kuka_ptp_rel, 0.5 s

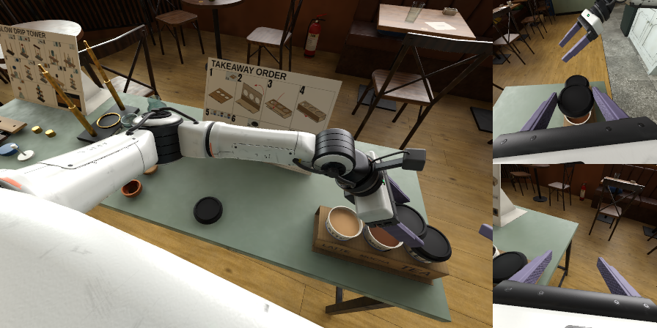R joints -17 51 22 105 -103 48 -27, 509 -445 137, 77 26 -58, 32 -95 -1, 110. L joints 65 11 -81 95 -117 44 3, 432 -211 167, 15 -76 -63, -98 -19 0, 85. Torso joints 374. Base. Head 23 52. Camera 140 29 576, 57 24 -78, 39 -92 0

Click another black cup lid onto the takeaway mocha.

L: PTP_REL {A1 -4.68, A2 0.47, A3 -2.44, A4 -3.57, A5 -1.70, A6 -4.89, A7 -3.99}
L: GRIP(73.3)
